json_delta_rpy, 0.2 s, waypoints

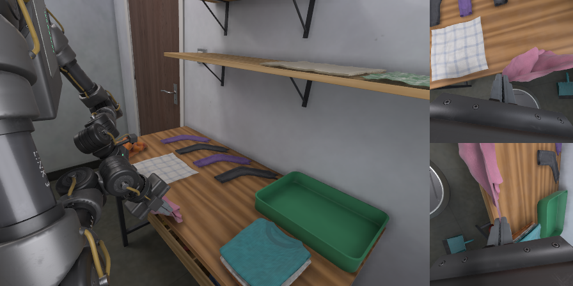R 341 -146 123, 57 14 -81, 79 17 59, 2. L 300 60 131, 55 9 -83, -20 -95 -24, 2. Base. Camera 183 -663 585, 47 78 -41, 87 -49 5

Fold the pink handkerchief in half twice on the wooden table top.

{"right": {"position": {"x": -10.8, "y": -12.0, "z": 6.6}, "rotation": {"roll": -1.2, "pitch": 1.6, "yaw": -1.0}, "grip": 0.01}, "left": {"position": {"x": -15.4, "y": 1.8, "z": 2.4}, "rotation": {"roll": -2.0, "pitch": 1.1, "yaw": 5.3}, "grip": 0.00}, "base": {"forward": -0.1, "left": 0.0, "turn_left": 0.0}}
